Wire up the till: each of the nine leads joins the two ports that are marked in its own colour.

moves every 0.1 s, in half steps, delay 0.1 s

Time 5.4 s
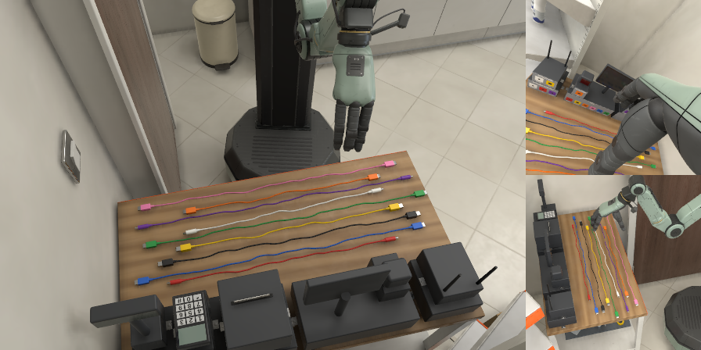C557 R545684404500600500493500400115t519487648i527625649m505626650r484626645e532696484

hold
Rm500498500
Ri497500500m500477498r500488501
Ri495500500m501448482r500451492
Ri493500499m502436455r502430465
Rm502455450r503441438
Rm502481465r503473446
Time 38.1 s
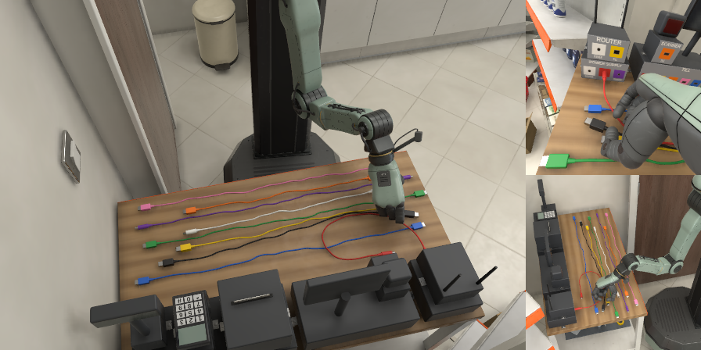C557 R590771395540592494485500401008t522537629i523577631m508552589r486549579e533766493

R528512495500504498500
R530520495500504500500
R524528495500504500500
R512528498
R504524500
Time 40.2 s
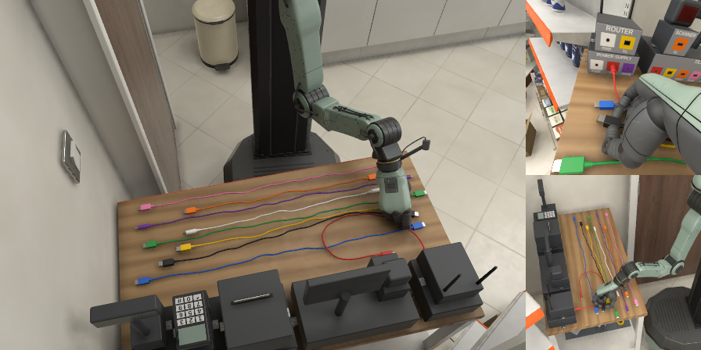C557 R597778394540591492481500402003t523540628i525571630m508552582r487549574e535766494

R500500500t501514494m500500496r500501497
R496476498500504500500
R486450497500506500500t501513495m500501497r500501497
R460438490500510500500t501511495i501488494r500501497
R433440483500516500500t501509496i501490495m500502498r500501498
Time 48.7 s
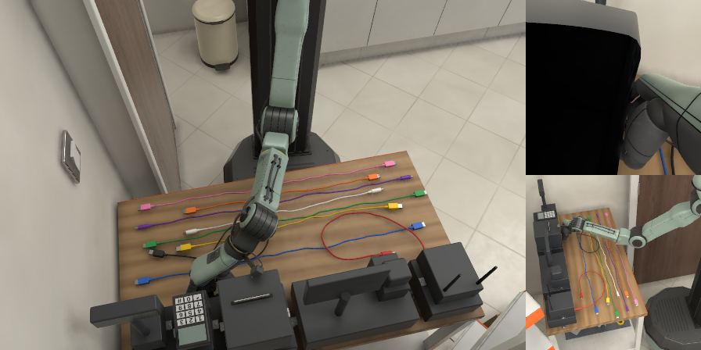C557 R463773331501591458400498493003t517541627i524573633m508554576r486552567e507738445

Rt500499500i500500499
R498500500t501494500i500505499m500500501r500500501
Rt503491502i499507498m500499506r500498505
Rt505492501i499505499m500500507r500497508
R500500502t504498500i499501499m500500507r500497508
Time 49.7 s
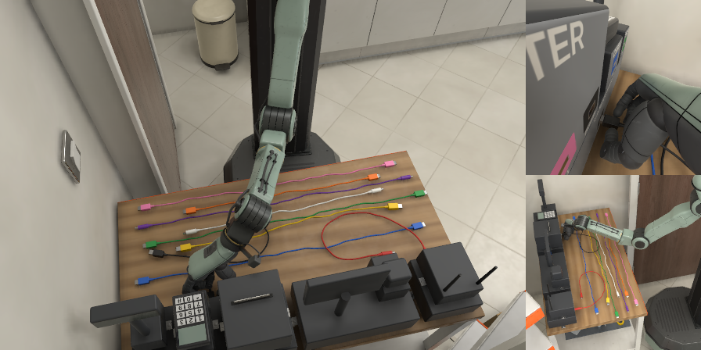C557 R462773337505591459401499485012t522534628i523579631m508552589r487548579e505743450

hold
hold
Ri500499500
Rt500503500i500495500
Rt500504500
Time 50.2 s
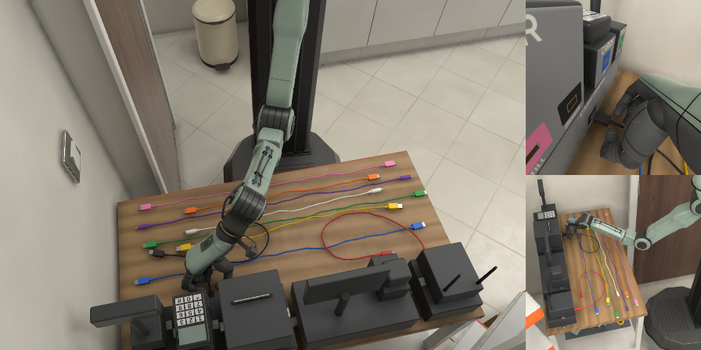C557 R461772340508591460402500481011t522535628i523578631m508552589r487548580e504745453

Ri501495500
Ri501495500
Rt500502500i501495500
Rt500502500i500495500
Rt500502500i500498500
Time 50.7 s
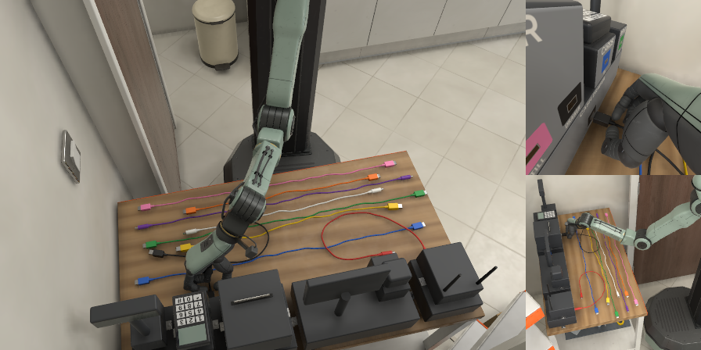C557 R461772340508591460402500481003t522539628i525571631m508552589r487548580e504745453

Rt500504500i500500499
R500500500t500504500
Rt500504500i500501500
Rt500504500
Rt500504500
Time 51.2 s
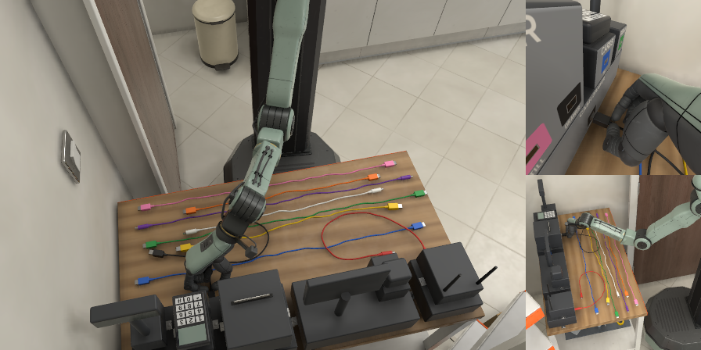C557 R461772340508591460402500481000t522544629i525570630m508552589r487548580e504745453

Rt500504500
Rt500501499i500497499
Rt502509494i502488494m500500498r500501498
Rt503517489i504481488m500500496r500500496
Ri504482489
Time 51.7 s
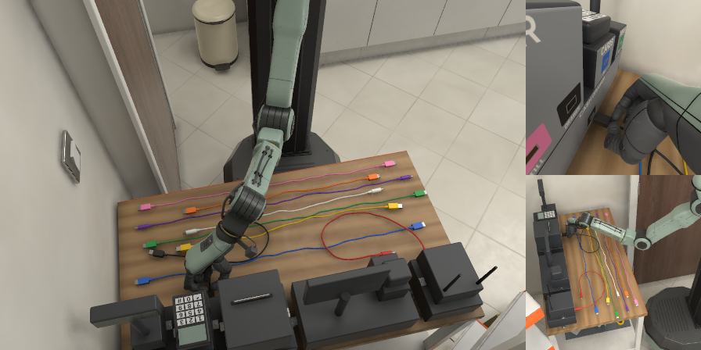C557 R461772340508591460402500481000t522546629i524570631m508552589r487548579e504745453

Rt502513492i503486492m500500496r500500497
R502500496t502515491i503484491m500500496r500500497
R502500492t503517489i504482488m500500496r500500497
R504500488t503520487i504479486m500500496r500501497
R505500484t505522486i505477485m500500496r500501497
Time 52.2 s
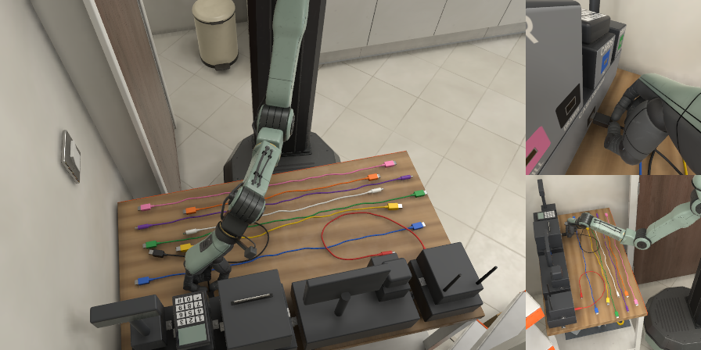C557 R461772339508591460402500481000t521547628i524570631m508552582r487548574e504744453

R509500480t506524484i506475483m500500496r500501497
R511498478t506524484m500501497r500501497
R515500475r500501497
R517502471i506475482m500501499r500501498
R519500471
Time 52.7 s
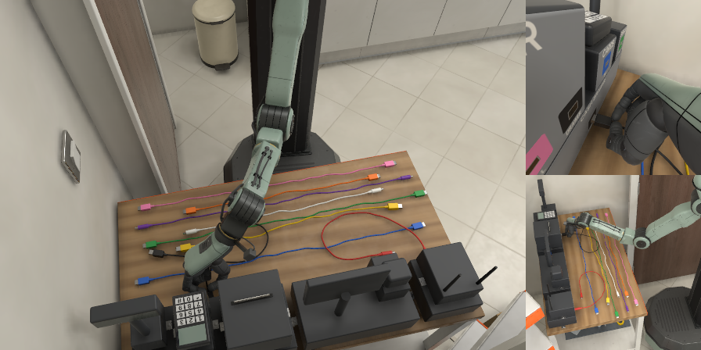C557 R460772339507592460402500483000t519548627i524571632m508553577r486550569e504743451

Rt508518490i505478486m500501499r500501499
R517504479500496500500
hold
Rt511518489i505479487
Ri505478487
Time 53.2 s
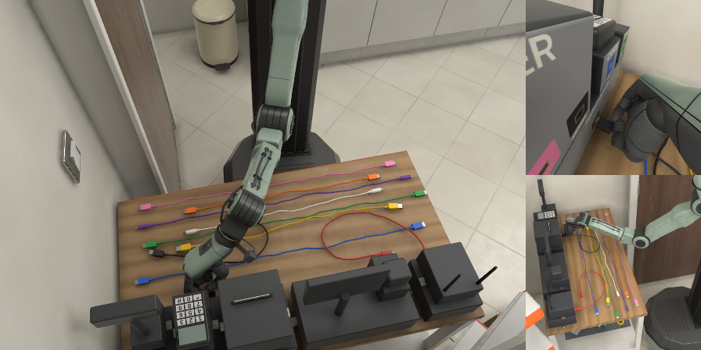C557 R461772337508591460402500482000t515555624i525564628m508554575r486552567e504742450

R517506483
Rt512518488
R517508485
hold
Rt512518488i505478486
hold
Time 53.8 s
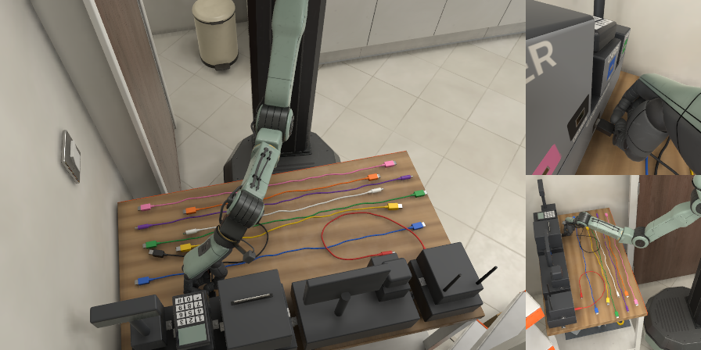C557 R460771336508591460402500481000t514557624i526562628m508554575r486552567e504742450

hold
Rt513518488i505478486
hold
hold
R520510491t513518487i505477484
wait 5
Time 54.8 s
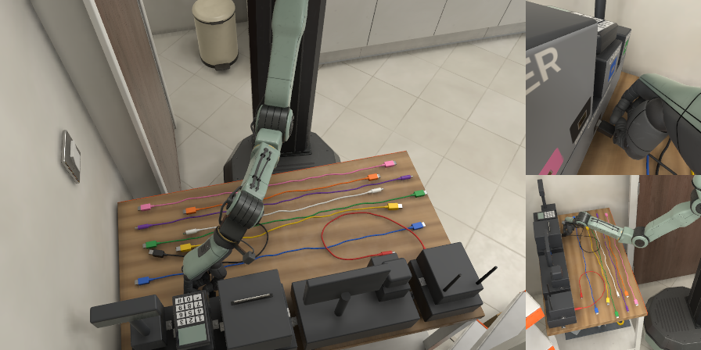C557 R460771336508591460402500481000t514559624i526561628m508554575r486552567e504741450

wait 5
Rt513517488
R518508497
R510506506
R508504506i505477484
R512504502t513518487
R516502495i505477484
R518502491t513519486i505477483
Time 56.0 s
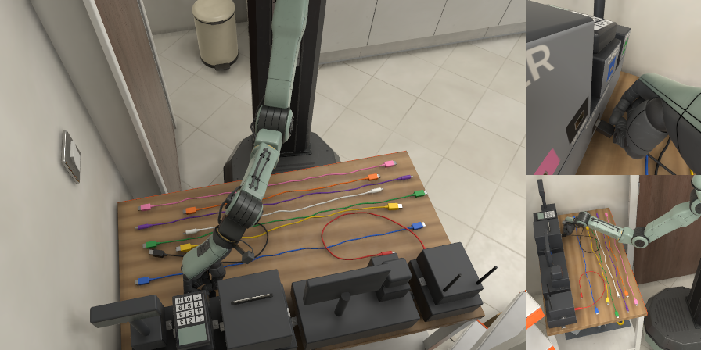C557 R460771336508591460402500481000t514560625i526560629m508554575r486552567e503742450

R520504489
hold
hold
R502500498500500500500t513519487
hold
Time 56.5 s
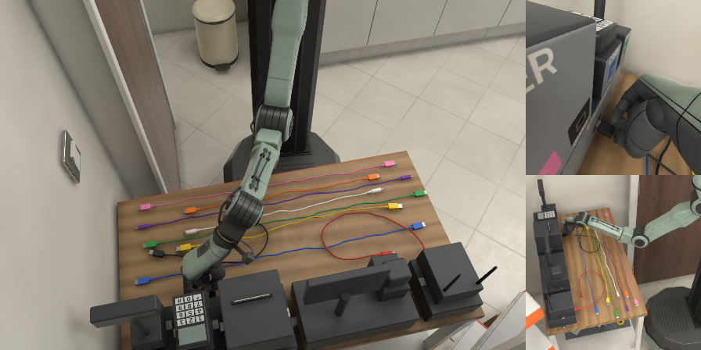C557 R460771336508591460402500481000t514560625i526560629m508554575r486552567e503741449

Ri505478483
R510500500
hold
R508500502t512517488i504480484m500500501r500500501
R504496512500498502500t509506494i502490491m500499504r500499504
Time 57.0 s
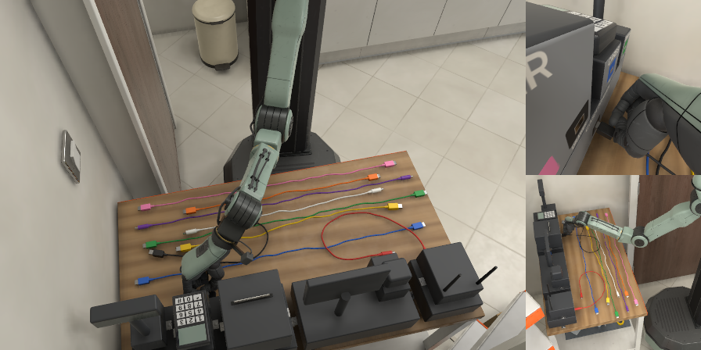C557 R459771336508591460402500482000t514561625i526558629m508554575r486552567e503741449

R503494520t509499501i501496498m500498509r500499507
R505494514t507489504i499506502m500500508r500497510
Rt506487504i498510503m500499509r500498508
Rt506485503i497513502m500500506r500499505
Rt506484503i497515501r500500502
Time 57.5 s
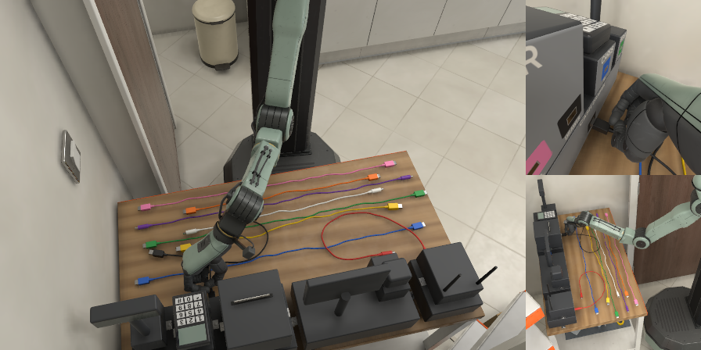C557 R460770338507591460402500481000t516550627i526563630m508552587r487548578e504743452

Rt504488501i499511500
Rt504490502i499506500
Rt503495500
R506500500500498500500t501499500
R518504505
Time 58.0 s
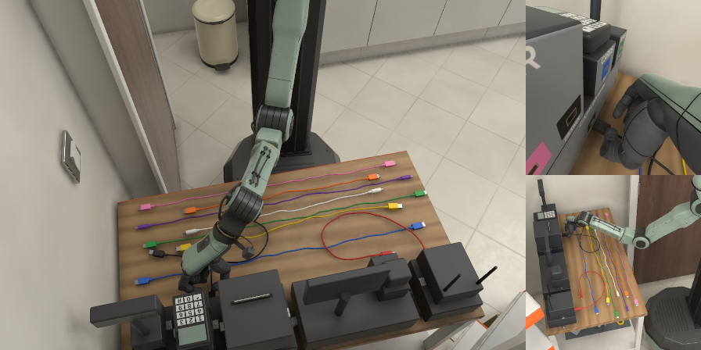C557 R460770338508591460402500481011t523535629i523576631m508553589r487549579e503743452

R524508511500500500500t499501500
R516512507
R504514502
R498510500
hold
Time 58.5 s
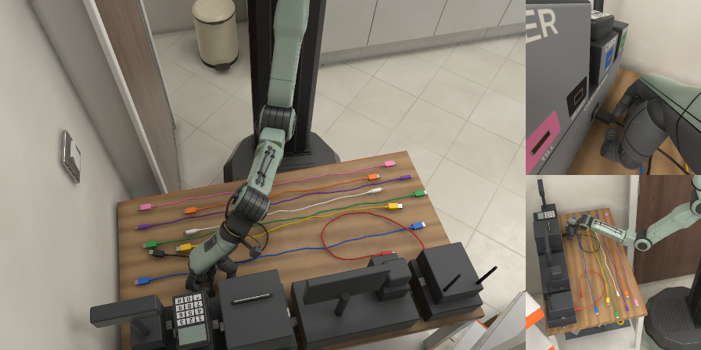C557 R463773340508591460402500480010t522536629i523576631m508553589r487549579e505745454

hold
hold
hold
R496498500
R494498502t500501500i500498500
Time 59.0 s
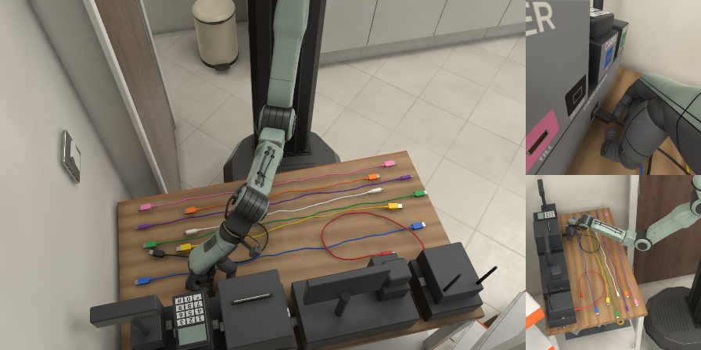C557 R463773340508591460402500480010t522536629i523576631m508553589r487549579e505745454

Rt500505500i501495500
R498500502
Ri501495500
Ri500495500
Rt500501500i500495500
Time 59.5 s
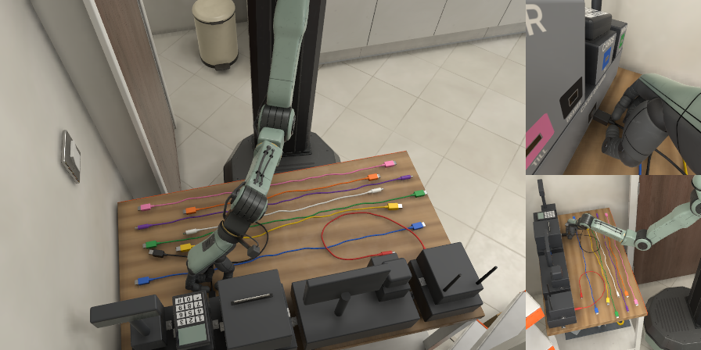C557 R462773340508591460402500480002t522540629i525571631m508553589r487549579e505745454

Rt500503500i500495500
Rt500504500i501495500
Rt500504500i501495500
Rt500504500i500500499
R502500498t500500499i500498499
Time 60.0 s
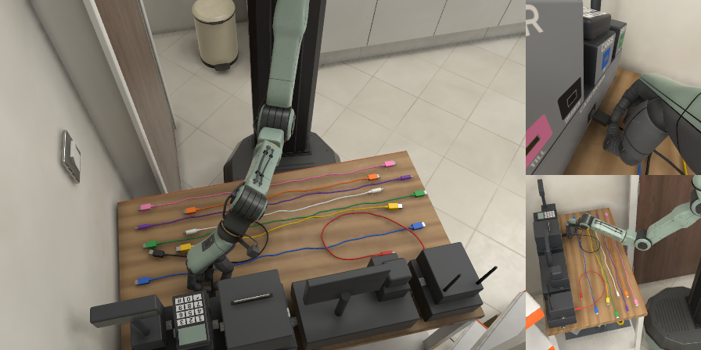C557 R462773340508591460402500480000t522544629i525565632m508553589r487549579e505745454

R500500494t501503498i501494497m500500499r500500499
R496498492m500500498r500500498
Rm500500498
R500496494m500500498r500500498
R502498494500500500500
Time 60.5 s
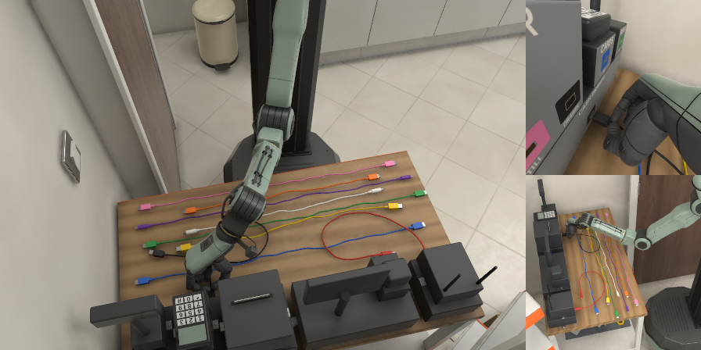C557 R461773340508591460402500480000t522544628i525564631m508553587r487549578e504745453

hold
hold
R502498490
R501498484
R505498480
R511498476
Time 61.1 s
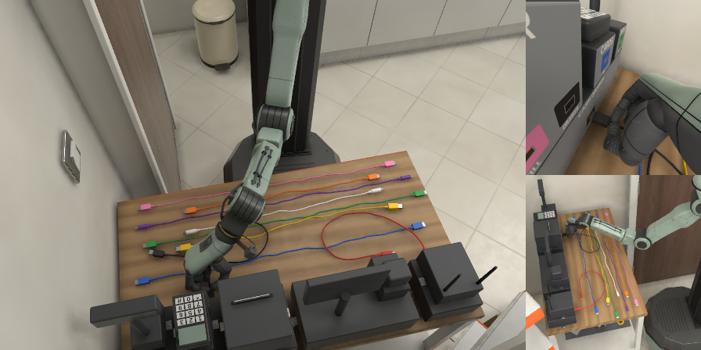C557 R461773340508592461402500481000t522545628i525564631m508553586r487549577e504744453

R513496471
R515494469
hold
R515498475t501505498i501495498m500500499r500500499
Rt501504499i501496498
